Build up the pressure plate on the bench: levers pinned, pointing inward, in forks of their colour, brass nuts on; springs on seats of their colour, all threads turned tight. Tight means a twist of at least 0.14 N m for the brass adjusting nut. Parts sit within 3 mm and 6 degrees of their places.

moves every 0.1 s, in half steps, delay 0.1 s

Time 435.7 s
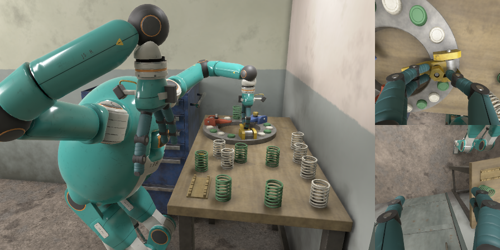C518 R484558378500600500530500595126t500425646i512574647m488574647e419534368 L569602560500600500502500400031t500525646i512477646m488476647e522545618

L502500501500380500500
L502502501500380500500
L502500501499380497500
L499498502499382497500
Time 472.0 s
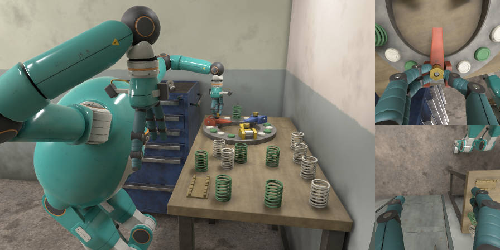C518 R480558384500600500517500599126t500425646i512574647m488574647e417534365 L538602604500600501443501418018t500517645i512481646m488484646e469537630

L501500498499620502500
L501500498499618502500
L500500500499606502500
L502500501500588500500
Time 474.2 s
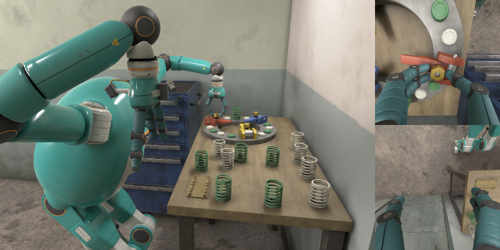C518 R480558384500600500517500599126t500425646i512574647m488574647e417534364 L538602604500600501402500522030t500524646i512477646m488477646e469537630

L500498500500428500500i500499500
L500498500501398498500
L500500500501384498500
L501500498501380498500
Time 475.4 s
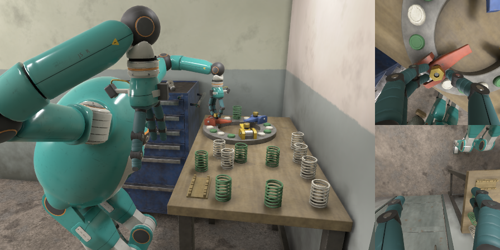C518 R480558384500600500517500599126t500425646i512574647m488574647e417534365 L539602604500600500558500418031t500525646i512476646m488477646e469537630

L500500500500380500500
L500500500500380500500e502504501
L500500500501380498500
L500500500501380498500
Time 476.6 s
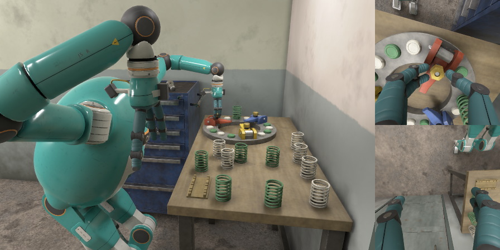C518 R480558384500600500517500599126t500425646i512574647m488574647e417534365 L538602604500600501490499599031t500525646i512476646m488477646e469536629

L500500500500472500500
hold
hold
hold
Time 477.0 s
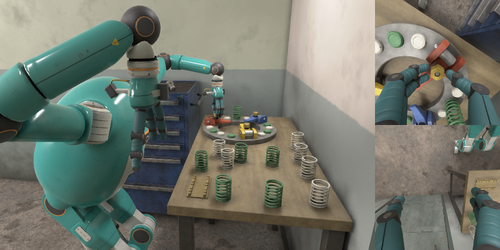C518 R480558384500600500517500599126t500425646i512574647m488574647e417534365 L538602604500600500471500596031t500525646i512476646m488477646e469536629

Lt500495500i500505500m500504500
hold
Lt500495500m500504500
Lt500496500i500505500m500504500
Lt500493498i500504499m500504499
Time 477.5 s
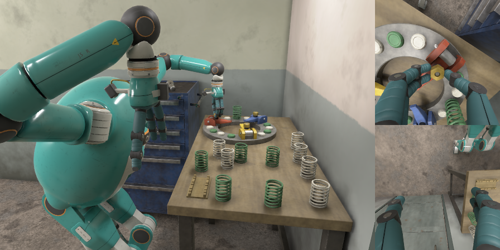C518 R480558384500600500517500599126t500425646i512574647m488574647e417534365 L538602604500600500472500596023t500520646i512480647m488481646e469536629

Lt500481491i500514495m500513495
Lt500471484i500522490m500521491
Lt500474486i500520491m500518492
L500500500500510500500t500475488i500521492m500516494
L500500500500526500500t500475488i500522491m500516494
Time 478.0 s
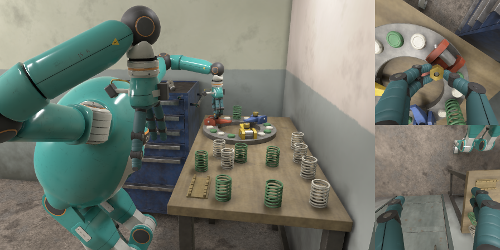C518 R480558384500600500517500599126t500425646i512574647m488574647e417534365 L538603604500600500472500596017t500517644i512481646m488485645e469536629

L501500498500556500500m500517494
L501500498499590502500
L500500500499612502500
L500500500500618500500
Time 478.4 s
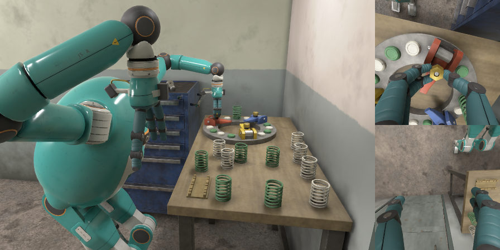C518 R480558384500600500517500599126t500425646i512574647m488574647e417534365 L539603604500600500512500599017t500517644i512481646m488485645e469536629

L500500500500620500500t500476489i500521492m500515494
L500500500500620500500e501508503
L500500500500620500500
L500500500500620500500t500477489i500520492m500514494
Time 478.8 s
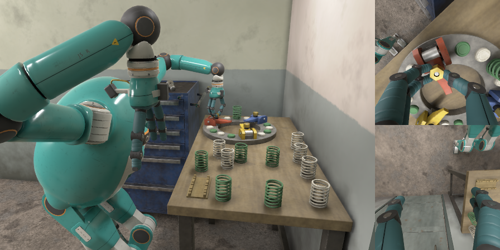C518 R480558384500600500517500599126t500425646i512574647m488574647e417534365 L539603604500600500585500553017t500517645i512481646m488485645e469537629

L500500500502620501500t500478490m500513495
L500500500502620501500t500479490i500519492
L500500500500620500500t500479491i500519493
L500500500499620502500t500480491m500512495
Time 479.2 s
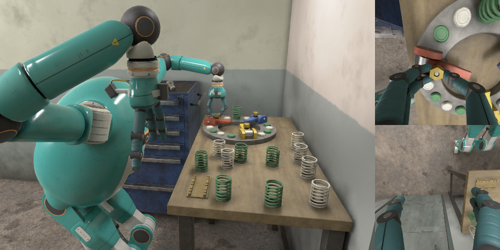C518 R480558384500600500517500599126t500425646i512574647m488574647e417534365 L539603604500600500594500467017t500517645i512481646m488485645e469537629

L502500501499620502500
L502500501500620500500i500518493m500512496
L500500500498620499500e497506503
L500500500498620499500
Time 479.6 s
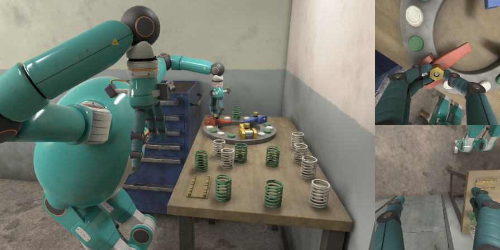C518 R480558384500600500517500599126t500425646i512574647m488574647e417534365 L538603604500600501534501406017t500517645i512481646m488484645e469536629

L500500500499620502500
L500500500499620502500
L500500500500620500500
L500500500500620500500
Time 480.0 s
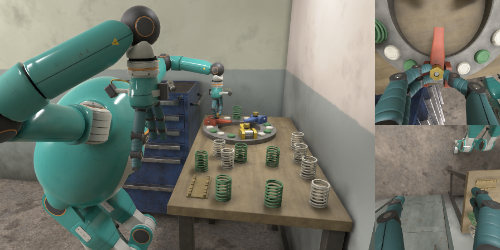C518 R480558384500600500517500599126t500425646i512574647m488574647e417534365 L538603604500600500448500415017t500517645i512481646m488484645e469537630

L501500498499620502500
L501500498499620502500t500481492m500512496
L501500498499602502500
L501500498500572500500
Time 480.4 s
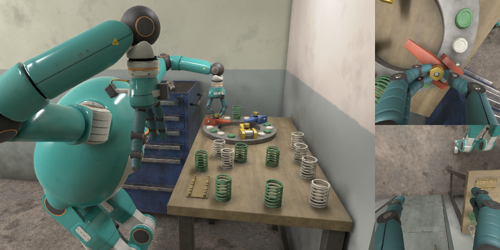C518 R480558384500600500517500599126t500425646i512574647m488574647e417534365 L538603604500600501401500487017t500517645i512481646m488484646e469537630

L501500498500542500500
L501500498500518500500
hold
Lt500482492i500517493m500510496
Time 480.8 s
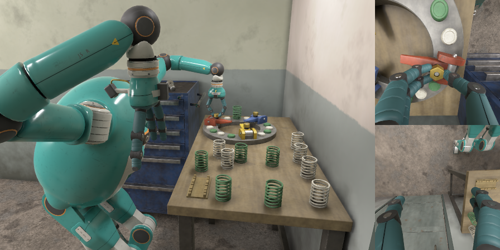C518 R480558384500600500517500599126t500425646i512574647m488574647e417534365 L538603604500600501403500523017t500518645i512481646m488484646e469537630

hold
Lt500491497i500509497m500505498
Lt500499500i500500501m500501500
Lt500501500i500498500m500499500
Lt500502500i500497500m500497500
Lt500503500i500496500m500496500
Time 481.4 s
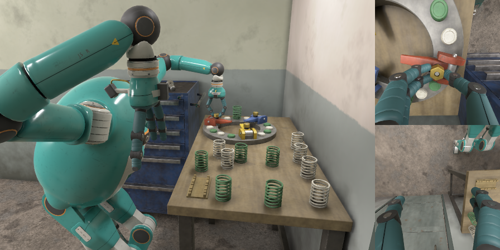C518 R480558384500600500517500599126t500425646i512574647m488574647e417534365 L538603604500600501403500524021t500520645i512480647m488483646e469537630

Lt500503500m500496500
Lt500503499i500499500m500497500
hold
hold
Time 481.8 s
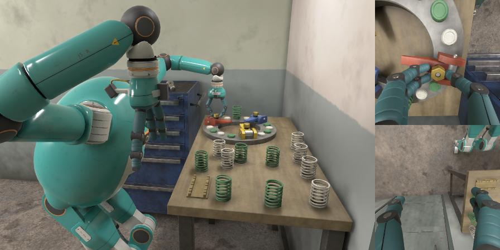C518 R480558384500600500517500599126t500425646i512574647m488574647e417534365 L538603604500600501403500523028t500523645i512477647m488479646e469537630

Li500499500m500498501
L499500502500492500500t500501501
L499500502500476500500m500498501e499506502
L499498502500448500500
L500498500500412500500m500499500
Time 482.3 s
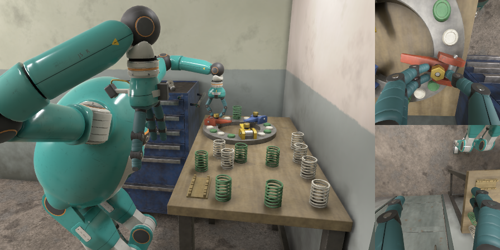C518 R480558384500600500517500599126t500425646i512574647m488574647e417534365 L538603604500600501401500515031t500525645i512476647m488477647e469537630

L500500500500388500500
L499502497501382498500
L499500497501380498500
L500500500501380498500
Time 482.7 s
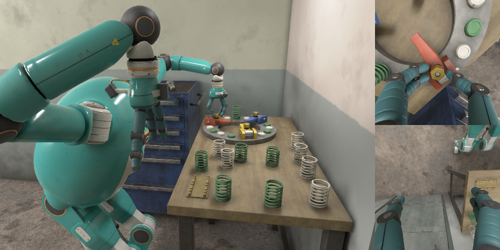C518 R480558384500600500517500599126t500425646i512574647m488574647e417534364 L538603604500600500417500444031t500525646i512476647m488477647e469537630

L501500498501380498500e499504502
L501500498501380498500
L501500498501380498500
L501500498500380500500
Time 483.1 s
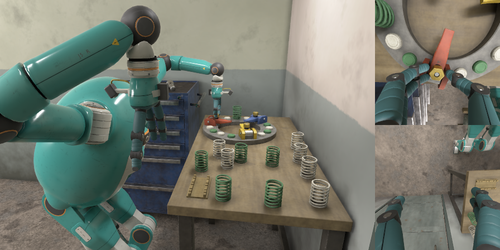C518 R480558384500600500517500599126t500425646i512574647m488574647e417534364 L538603604500600501492501400031t500525646i512476647m488477647e469537630

L501500498498380499500
L503500499501380498500
L502500501501380498500
L503500499501382498500
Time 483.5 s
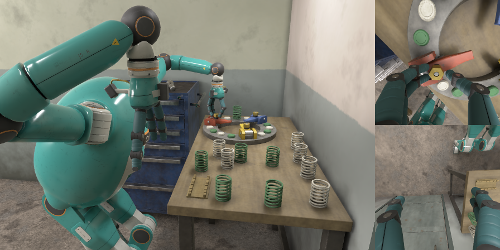C518 R480558384500600500517500599126t500425646i512574647m488574647e417534364 L539603604500600500573500432031t500525646i512476647m488477647e469537629

L502500501500380500500e501506503
L502500501500380500500
L502500501501380498500
L501500503501380498500
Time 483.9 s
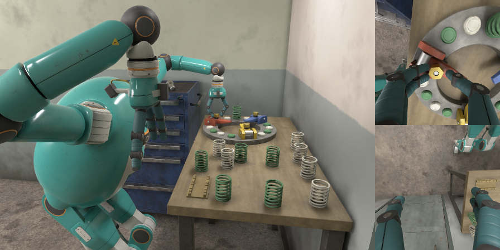C518 R480558384500600500517500599126t500425646i512574647m488574647e417534364 L539603604500600500600500503031t500525646i512476647m488477647e469537630

L501500503500380500500
L501500503500380500500
L499500502500380500500
L499498502501380498500
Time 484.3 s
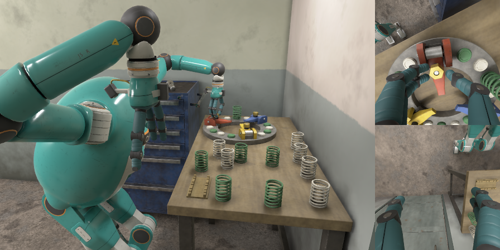C518 R480558384500600500517500599126t500425646i512574647m488574647e417534364 L539603604500600500551500586031t500525646i512476647m488477647e470537629

L497500501501400498500
L498500499500432500500
L500500500500462500500e501506503
L502500501500484500500
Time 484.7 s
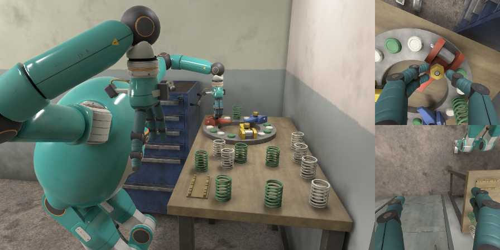C518 R480558384500600500517500599126t500425646i512574647m488574647e417534364 L539602604500600500482500598031t500525646i512476647m488477647e469536629

hold
hold
hold
Lt500495500i500505500m500505500
hold
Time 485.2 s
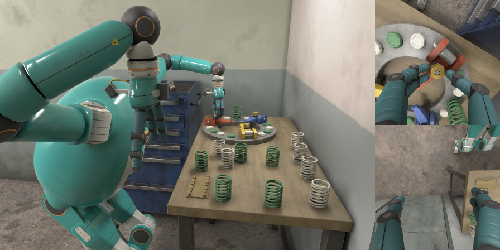C518 R480558384500600500517500599126t500425646i512574647m488574647e417534365 L539603604500600500475500597031t500525646i512476647m488477647e469537629

Lt500495500i500505500m500505500
Lt500495500i500505500m500506500
Lt500499500i500501500m500501500
Lt500487495i500510497m500509497
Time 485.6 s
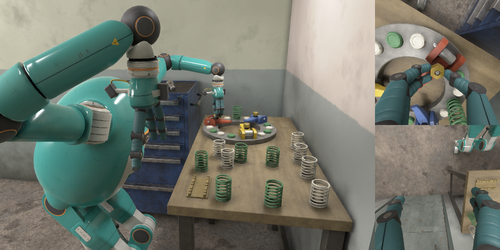C518 R480558384500600500517500599126t500425646i512574647m488574647e417534365 L539602604500600500475500597021t500520646i512480647m488483647e469537629

Lt500475488i500520492m500517492
Lt500467481i500527487m500524488
L498500499500514500500i500528487m500519491
L498502499500538500500t500474486i500526489m500515494
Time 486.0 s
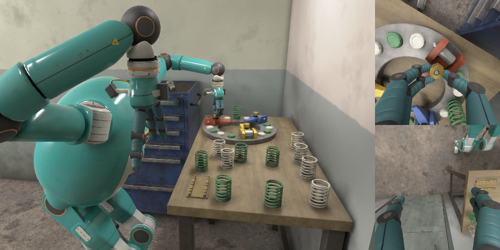C518 R480558384500600500517500599126t500425646i512574647m488574647e417534365 L539603605500600500476500597015t500516644i512481647m488489644e469537629

L500502500500566500500t500479490i500522491m500511496
L500502500500596500500t500476488i500525490m500514495
L500502500499614502500t500473486i500527488m500517493
L498502499499620502500t500470483i500530486m500519491
